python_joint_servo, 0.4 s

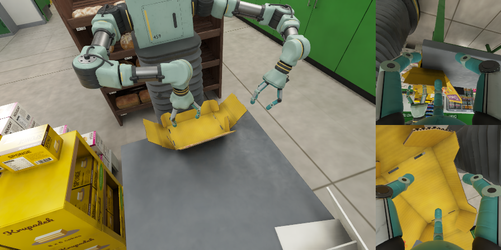R joints 85 18 -99 101 -118 100 106, 422 -35 72, -16 -2 -99, -58 81 8, 104, tips 0 -60 147, 52 30 147, -52 30 147. L joints 57 64 -64 96 -102 84 43, 473 306 71, 5 -51 -86, 74 60 -31, 75, tips 0 45 146, 39 -23 147, -39 -23 147. Torso joints 363. Base. Camera 1012 -132 640, -67 13 -73, 29 95 -10
right.servo_j([1.491, 0.312, -1.722, 1.759, -2.064, 1.746, 1.844])
right.gripper.move(0.104)
right.move_thumb(0.000, -0.060, 0.147)
right.move_index(0.052, 0.030, 0.147)
right.move_middle(-0.052, 0.030, 0.147)
left.servo_j([0.989, 1.122, -1.113, 1.684, -1.783, 1.459, 0.749])
left.gripper.move(0.075)
left.move_thumb(0.000, 0.045, 0.146)
left.move_index(0.039, -0.023, 0.147)
left.move_middle(-0.039, -0.023, 0.147)
torso.move(0.363)
base.move(0.000, 0.000, 0.000)

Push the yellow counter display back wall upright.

right.servo_j([1.401, 0.317, -1.697, 1.809, -2.167, 1.733, 2.190])
right.move_middle(-0.052, 0.030, 0.146)
left.servo_j([1.022, 1.052, -1.162, 1.549, -1.788, 1.482, 0.305])
left.gripper.move(0.083)
left.move_thumb(0.000, 0.050, 0.146)
left.move_index(0.043, -0.025, 0.147)
left.move_middle(-0.043, -0.025, 0.147)
